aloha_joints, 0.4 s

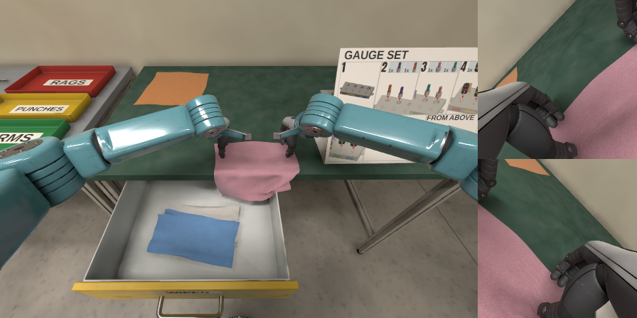R joints 83 35 -85 94 43 -67 64, 606 -145 865, 1 0 -100, 100 4 1, 37, tips 15 20 124, 21 73 126, 4 71 125. L joints 79 18 -80 86 36 -76 68, 602 48 866, 1 0 -100, -100 2 -1, 37, tips 15 -20 125, 21 -73 126, 4 -72 125. Torso joints 259. Base. Head 0 49. Camera 165 0 1311, 66 0 -75, 0 -100 0
[1.381, 0.320, -1.391, 1.504, 0.631, -1.335, 1.185, 0.38, 0.015, -0.020, 0.125, 0.021, -0.073, 0.126, 0.004, -0.072, 0.125, 1.444, 0.605, -1.478, 1.635, 0.749, -1.174, 1.119, 0.39, 0.015, 0.020, 0.124, 0.021, 0.073, 0.126, 0.004, 0.071, 0.125, 0.259, 0.000, 0.000, 0.000, 0.000, 0.850]

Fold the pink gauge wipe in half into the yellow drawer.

[1.376, 0.316, -1.393, 1.491, 0.626, -1.324, 1.182, 0.17, 0.016, -0.037, 0.122, 0.020, -0.063, 0.124, 0.004, -0.067, 0.124, 1.438, 0.598, -1.479, 1.620, 0.746, -1.167, 1.116, 0.37, 0.015, 0.022, 0.124, 0.021, 0.071, 0.126, 0.004, 0.072, 0.125, 0.259, 0.000, 0.000, 0.000, 0.001, 0.850]
